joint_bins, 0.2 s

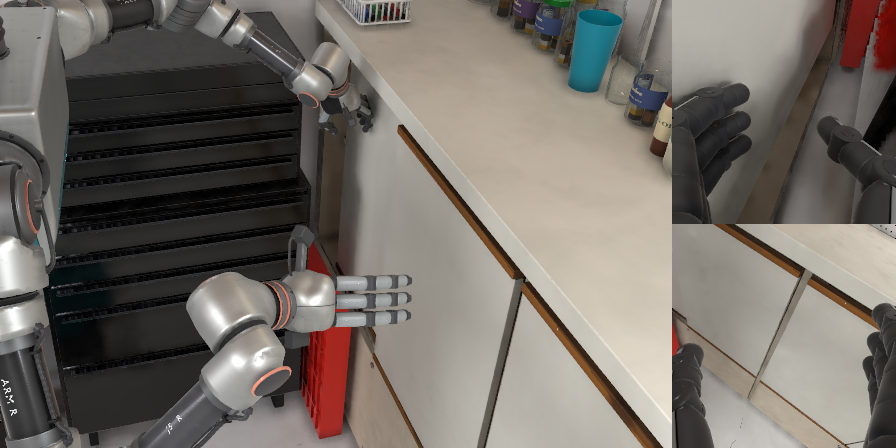R joints 5 31 23 128 -113 73 -132, 521 -296 1201, 80 48 -36, 60 -71 37, 126, tips 0 -75 145, 23 74 147, 0 74 147, -23 74 147. L joints 86 48 -124 68 65 -49 42, 722 597 964, 33 38 -86, -94 3 -34, 52, tips 0 36 145, 23 -35 147, 0 -34 147, -23 -34 147. Torso joints 828. Base. Camera 273 -1145 1930, 20 79 -57, 98 -20 6

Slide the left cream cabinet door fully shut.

128 128 128 128 128 128 128 255 128 128 128 128 128 128 128 128 128 128 128 128 128 128 128 128 128 128 128 122 128 128 128 128 128 128 128 128 128 128 127 128 128 128 128 128
